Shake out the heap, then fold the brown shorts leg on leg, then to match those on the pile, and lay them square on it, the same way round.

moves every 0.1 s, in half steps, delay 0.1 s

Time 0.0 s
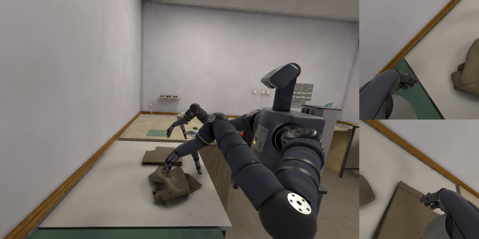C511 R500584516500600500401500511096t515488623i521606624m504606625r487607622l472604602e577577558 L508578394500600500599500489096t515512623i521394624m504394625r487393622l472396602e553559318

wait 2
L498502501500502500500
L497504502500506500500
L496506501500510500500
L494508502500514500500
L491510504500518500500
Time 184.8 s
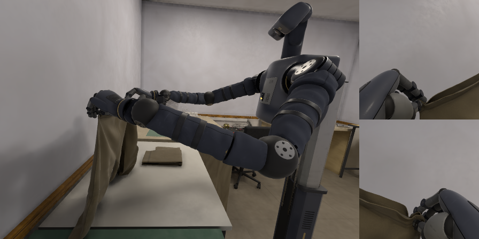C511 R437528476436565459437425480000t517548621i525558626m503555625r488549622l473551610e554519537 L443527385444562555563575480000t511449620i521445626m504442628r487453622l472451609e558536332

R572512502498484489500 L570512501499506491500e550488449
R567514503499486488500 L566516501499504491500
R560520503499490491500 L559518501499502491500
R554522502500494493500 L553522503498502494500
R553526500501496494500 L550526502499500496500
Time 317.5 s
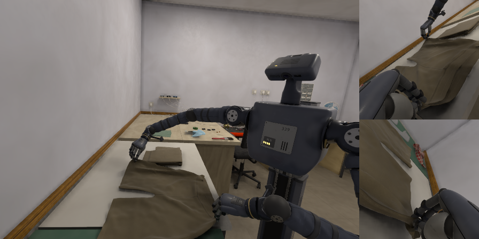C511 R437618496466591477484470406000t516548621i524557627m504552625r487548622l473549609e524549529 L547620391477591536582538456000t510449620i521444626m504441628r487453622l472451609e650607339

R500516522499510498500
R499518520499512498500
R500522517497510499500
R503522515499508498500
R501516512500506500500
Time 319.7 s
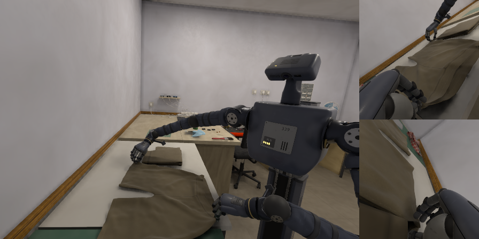C511 R438625505465591479473469409022t515528625i521565625m504565625r487565622l472566609e530558531 L547620391477591536582537456000t510449620i521444626m504441628r487453622l472451609e650607339

R512466507e513474520
R514464507e517474522
R509476503
R504490499
L500500500
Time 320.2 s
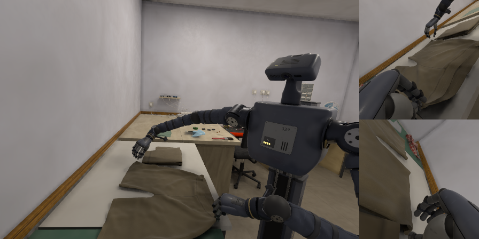C511 R440619506465591479473469409029t515525625i521569626m504569626r487569622l472571609e533553535 L547620391477591536582538456000t510449620i521444626m504441628r487453622l472451609e650607339

hold
hold
hold
Re504518499
Re511536498
Re514544495
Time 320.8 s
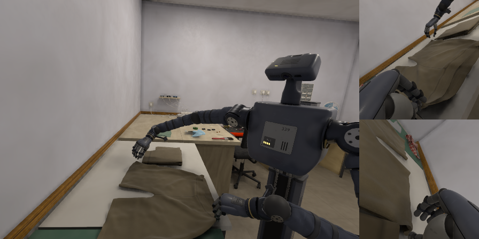C511 R440619506465591479473469409029t515525625i521569626m504569626r487569622l472571609e534556535 L547620391477591536582538456000t510449620i521444626m504441628r487453622l472451609e650607339

Re513542494
Re510544490
Re508544487
Re506544484
Re504542481
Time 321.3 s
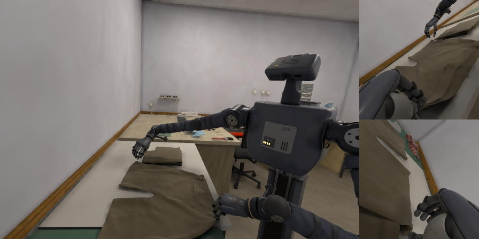C511 R440619506465591479473469409029t515525625i521569626m504569626r487569622l472571609e537568532 L547620391477591536582538456000t510449620i521444626m504441628r487453622l472451609e650607339

hold
hold
hold
R501494497
R500488493502500499500t500499500i500501500m500501500r500501500l500501500
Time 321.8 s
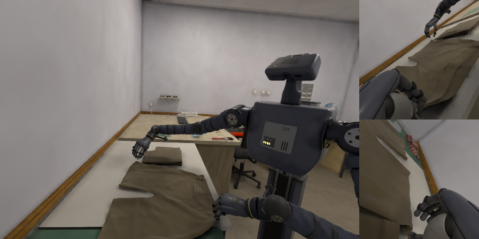C511 R440618506465591479473469409029t515525625i521569626m504569626r487569622l472571609e537571530 L547620391477591536582538456000t510449620i521444626m504441628r487453622l472451609e650607339

R500476483503500498500
R499464474503500498500t500498500i500502500m500502500r500502500l500502500
R500456464505502497500
R502454453507502496500t500498500i500502500m500502500r500502500l500502500
R503468440508500497500
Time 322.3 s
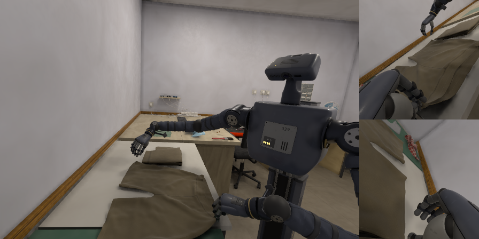C511 R440609498468593484471474408033t515523625i521571626m504571626r487571622l472573609e538566533 L547620391477591536582538456000t510449620i521444626m504441628r487453622l472451609e650607339

R503482430506500498500t500498500i500502500r500502500l500502500
R505490419m500501500
R507490411502500499500t500498500m500501500l500502500
R509490407502500499500
R510490404502502499500i500501500m500502500r500501499e475468495
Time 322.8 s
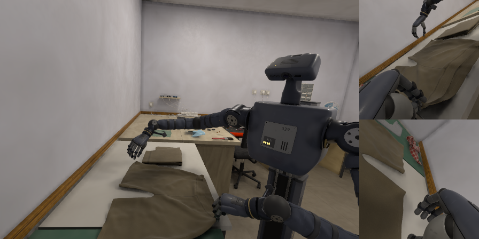C511 R442606476469594488471478407037t514521625i521573626m504573626r487573622l472575609e534561533 L547620391477591535582537456000t510449620i521444626m504441628r487453622l472451609e650607339

R511492398t501499500e464456490
R510494397502500499500t501498500i500502500r500502500l501502500e460454484
R510496401e462488473
R508496405502500499500t500498500m500501500r500502500e469534461
R507496401i500501500l500501500e472558451
